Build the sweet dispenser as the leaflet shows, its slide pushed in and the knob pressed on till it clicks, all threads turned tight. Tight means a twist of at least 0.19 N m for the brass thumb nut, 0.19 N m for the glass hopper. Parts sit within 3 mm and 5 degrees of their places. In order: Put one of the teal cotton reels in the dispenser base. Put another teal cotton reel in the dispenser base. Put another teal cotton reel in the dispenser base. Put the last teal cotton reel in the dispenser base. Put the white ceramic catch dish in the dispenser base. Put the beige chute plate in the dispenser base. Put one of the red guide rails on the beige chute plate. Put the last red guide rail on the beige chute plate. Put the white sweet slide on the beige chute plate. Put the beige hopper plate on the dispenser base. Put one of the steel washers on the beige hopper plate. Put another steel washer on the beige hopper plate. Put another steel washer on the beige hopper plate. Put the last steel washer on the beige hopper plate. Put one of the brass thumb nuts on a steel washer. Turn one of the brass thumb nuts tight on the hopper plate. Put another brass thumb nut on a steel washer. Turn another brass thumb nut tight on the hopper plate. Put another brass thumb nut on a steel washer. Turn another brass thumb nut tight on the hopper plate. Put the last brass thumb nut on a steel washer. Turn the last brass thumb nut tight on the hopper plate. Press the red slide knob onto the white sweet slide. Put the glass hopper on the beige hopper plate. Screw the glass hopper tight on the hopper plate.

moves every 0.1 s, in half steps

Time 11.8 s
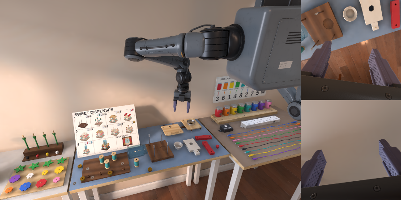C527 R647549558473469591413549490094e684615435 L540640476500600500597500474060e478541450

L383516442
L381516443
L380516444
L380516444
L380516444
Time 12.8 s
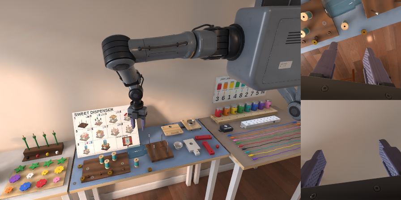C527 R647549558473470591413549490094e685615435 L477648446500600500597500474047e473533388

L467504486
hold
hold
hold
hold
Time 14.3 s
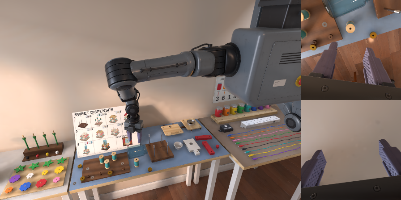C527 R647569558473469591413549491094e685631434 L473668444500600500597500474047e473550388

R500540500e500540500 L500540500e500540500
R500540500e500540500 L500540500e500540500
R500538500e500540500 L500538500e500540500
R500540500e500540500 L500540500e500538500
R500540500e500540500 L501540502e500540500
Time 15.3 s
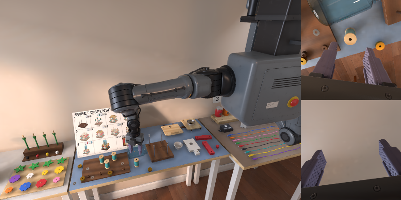C527 R647591558473469591413549491094e685653434 L473691444500600500597500474047e473572388

R500540500e500540500 L500538500e500538500
R500534500e500540504 L500534500e502538495
R500524500e500538509 L500524500e503536489
R500512500e499524507 L500512500e502522492
hold
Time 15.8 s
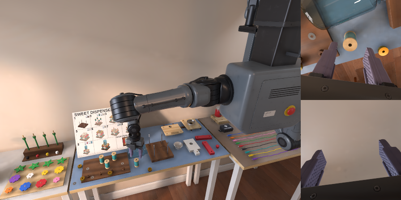C527 R647597558473469591413549491094e684663435 L473697444500600500597500474047e474581386

L500502500
hold
hold
hold
L497520499
L497538499
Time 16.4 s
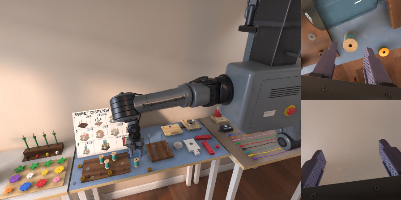C527 R647597558473469591413549491094e684663435 L473699444500600500597500474047e473581387

L498536501
L501524502501500502500
L500520500
L500520500
L500520500
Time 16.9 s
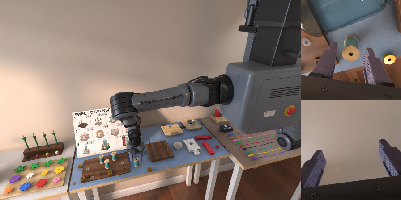C527 R647597558473469591413549491094e684663435 L473706444499600500597500474047e472583393

L500518500
L499512498
L500504500
hold
L500498500500500500471
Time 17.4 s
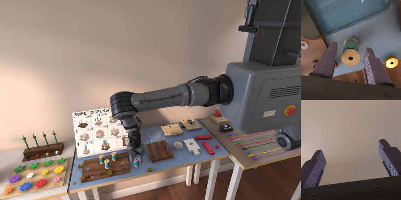C527 R647597558473469591413549491094e684663435 L473709444499600500597501474047e471583395

hold
hold
hold
hold
hold
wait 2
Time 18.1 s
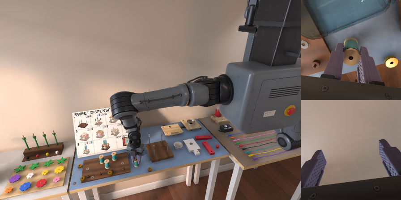C527 R647597558473469591413549491094e684663435 L473709444499600500597501474027e471583394

L501476502
L501446502
L499424498
L499412498
L503408501e518494449
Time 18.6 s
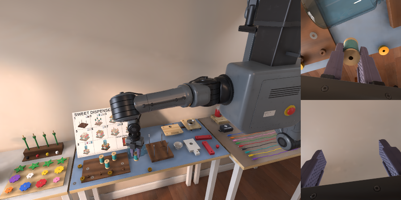C527 R647597558473469591413549490094e685663435 L473693444499600501597501474027e474580384

L514410504
L542426516
L573446527
L598468536
L613486542
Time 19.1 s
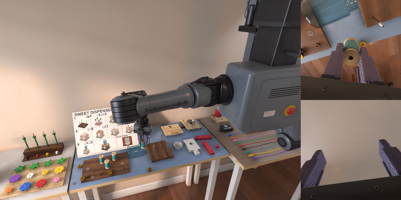C527 R647597558473469591413549491094e684663435 L487675450499600500597501474027e475580383

L619494545
L619494545
L609496539
L592498533e492508613
L561508522
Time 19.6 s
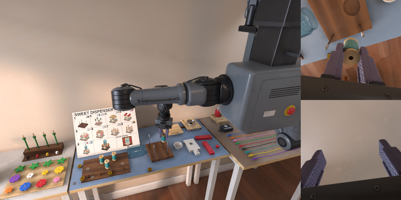C527 R647597558473469591413549491094e684663435 L517674461499600500597501474027e469583412

L532516513
L513516502
hold
L500500500
hold
L500500500
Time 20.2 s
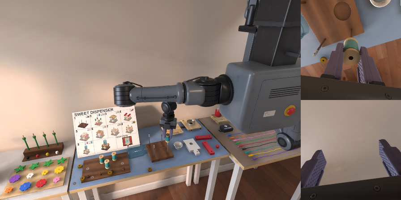C527 R647597558473469591413549491094e684663435 L522677462499600500597501474027e470583419

L500506500
L503512501
L503512501
L500510500
hold
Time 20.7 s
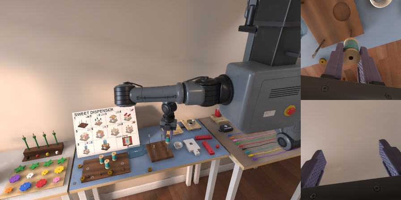C527 R647597558473469591413549491094e684663435 L522679463499600500597501474027e470584419

hold
hold
L501518502
L500540500
L500552500
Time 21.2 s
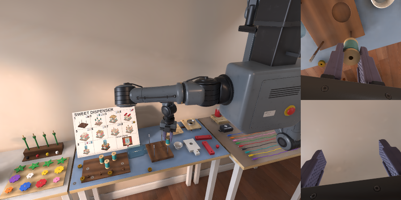C527 R647597558473469591413549491094e684663435 L522683463499600500597501474027e470586421

L500558500
L500560500
L500560500
L500552500
L500542500
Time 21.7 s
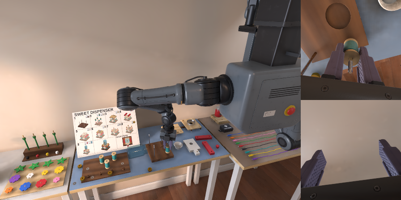C527 R647597558473470591413549491094e684663435 L522699463499600500597500474026e471592425

L499526498
L500512500500500500521
hold
hold
hold
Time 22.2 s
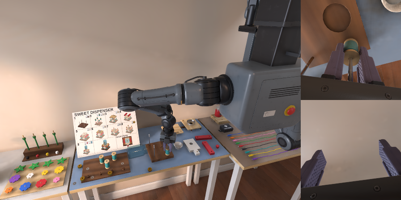C527 R647597558473469591413549491094e684663435 L522703463499600500597501474032e471593426

hold
hold
hold
hold
L500474500
L500446500
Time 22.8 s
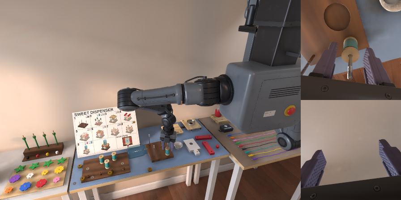C527 R647597558473469591413549491094e684663435 L522699463500600500597500474047e471592425

L499426498
L495416498
L475418500
L449434498
L418468494
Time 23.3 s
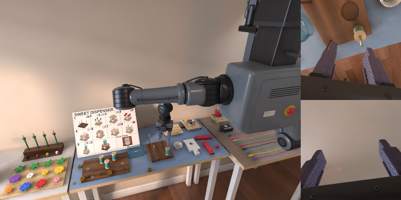C527 R647597558473469591413549490094e685663435 L514679462500600500597500474047e469584414

L393500491
L380516491
L375520491
L373520491
L374520492
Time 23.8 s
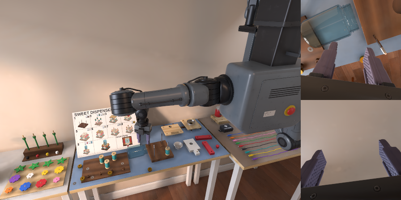C527 R647597558473470591413549490094e685663435 L481684460500600500597500474047e471581396

L375520491
L375522491
L375522491
L378520492
L392516494
